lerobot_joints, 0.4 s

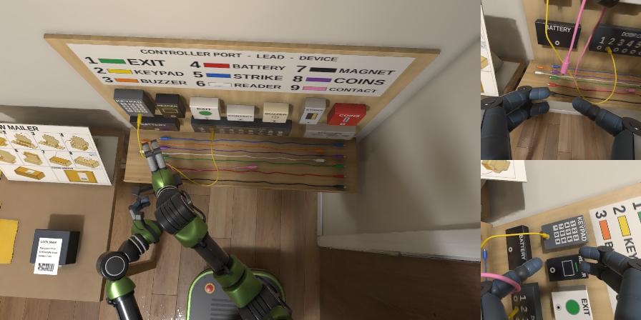R joints -44 25 95 -6 -78 22, 627 241 327, 89 44 -14, 20 -9 98, 48, tips 0 -33 130, 12 32 131, -12 32 131. L joints 24 -21 123 61 -74 43, 499 255 167, 85 3 -53, 3 -100 1, 30, tips 0 24 129, 12 -23 131, -12 -23 130. Torso joints 691. Base. Camera 394 -37 1268, 22 3 -98, 5 -100 -2
{"right_j1.pos": -44.5, "right_j2.pos": 24.8, "right_j3.pos": 95.3, "right_j4.pos": -5.9, "right_j5.pos": -77.6, "right_j6.pos": 22.1, "right_grip.pos": 38, "right_thumb_x.pos": 0.0, "right_thumb_y.pos": -33.4, "right_thumb_z.pos": 129.8, "right_index_x.pos": 11.5, "right_index_y.pos": 32.2, "right_index_z.pos": 131.1, "right_middle_x.pos": -11.5, "right_middle_y.pos": 31.9, "right_middle_z.pos": 130.5, "left_j1.pos": 23.6, "left_j2.pos": -20.5, "left_j3.pos": 122.9, "left_j4.pos": 60.7, "left_j5.pos": -74.2, "left_j6.pos": 43.5, "left_grip.pos": 23, "left_thumb_x.pos": 0.0, "left_thumb_y.pos": 24.1, "left_thumb_z.pos": 129.2, "left_index_x.pos": 11.5, "left_index_y.pos": -22.7, "left_index_z.pos": 130.6, "left_middle_x.pos": -11.5, "left_middle_y.pos": -22.6, "left_middle_z.pos": 130.5, "t1.pos": 691.2, "forward.pos": 0.0, "left.pos": 0.0, "turn_left.pos": 0.0}

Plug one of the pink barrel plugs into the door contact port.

{"right_j1.pos": -44.5, "right_j2.pos": 24.8, "right_j3.pos": 95.4, "right_j4.pos": -5.9, "right_j5.pos": -77.7, "right_j6.pos": 22.1, "right_grip.pos": 38, "right_thumb_x.pos": 0.0, "right_thumb_y.pos": -33.5, "right_thumb_z.pos": 129.8, "right_index_x.pos": 11.5, "right_index_y.pos": 32.2, "right_index_z.pos": 131.0, "right_middle_x.pos": -11.5, "right_middle_y.pos": 32.0, "right_middle_z.pos": 130.5, "left_j1.pos": 19.1, "left_j2.pos": -17.5, "left_j3.pos": 122.4, "left_j4.pos": 55.6, "left_j5.pos": -71.0, "left_j6.pos": 45.0, "left_grip.pos": 21, "left_thumb_x.pos": 0.0, "left_thumb_y.pos": 23.3, "left_thumb_z.pos": 129.3, "left_index_x.pos": 11.5, "left_index_y.pos": -21.2, "left_index_z.pos": 130.1, "left_middle_x.pos": -11.5, "left_middle_y.pos": -22.0, "left_middle_z.pos": 130.9, "t1.pos": 691.2, "forward.pos": -0.1, "left.pos": 0.0, "turn_left.pos": 0.0}
